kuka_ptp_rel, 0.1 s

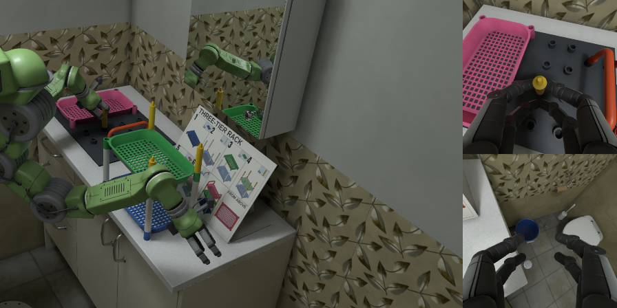R joints 58 -26 64 83 31 -100 95, 345 -616 140, 33 -52 -79, -59 -77 26, 49, tips 19 -32 146, 18 33 147, -18 32 147, -18 -33 147. L joints 1 -5 44 75 152 93 -118, 646 209 95, 60 2 -80, 2 -100 0, 12, tips 19 13 145, 18 -15 145, -18 -4 144, -18 4 145. Torso joints 750. Base. Camera -521 -1215 1142, 70 47 -54, 62 -77 14

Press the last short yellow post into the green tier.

R: GRIP(49.1)
L: PTP_REL {A1 -0.02, A2 -0.08, A3 0.18, A4 0.11, A5 -0.13, A6 0.27, A7 -0.10}
L: GRIP(0.0)
L: SET_thumb({thumb_x -0.7, thumb_y 0.9, thumb_z 0.9})
